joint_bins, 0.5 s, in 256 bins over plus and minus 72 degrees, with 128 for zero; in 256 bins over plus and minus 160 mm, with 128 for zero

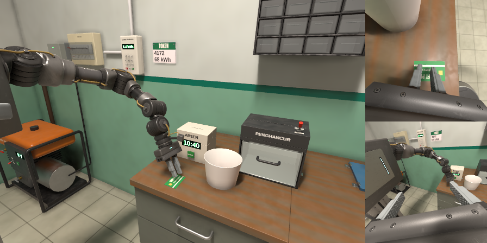R joints 68 35 -37 111 -66 39 -114, 427 -66 435, -35 90 -26, 92 39 10, 110. L joints 52 70 -77 97 -37 -14 -95, 527 459 32, 46 -17 -87, -35 -94 0, 20. Torso joints 836. Camera 782 -193 516, -31 89 -35, 94 33 0

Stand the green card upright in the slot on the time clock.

128 128 128 128 128 128 128 255 126 126 127 125 131 128 126 46 128
